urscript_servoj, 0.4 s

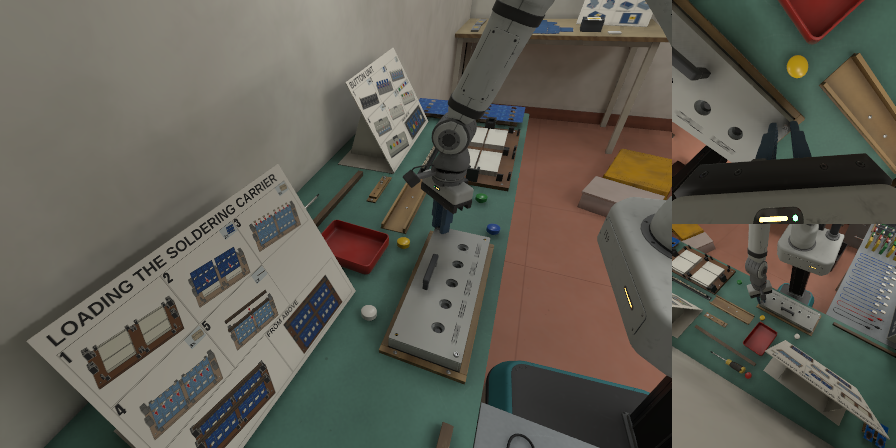R joints 10 36 126 0 19 -54, 473 -69 851, 0 0 -100, 70 -72 0, 18. Torso joints 539. Base. Camera 451 613 1370, 30 -73 -61, -94 -33 -6
servoj([0.1673, 0.6203, 2.1942, 0.0029, 0.3249, -0.9423])
rq_move(214)
set_torso([0.539])
set_base([0.000, 0.000, 0.0000])

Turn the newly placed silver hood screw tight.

servoj([0.1674, 0.6200, 2.1922, 0.0050, 0.3289, -1.8408])
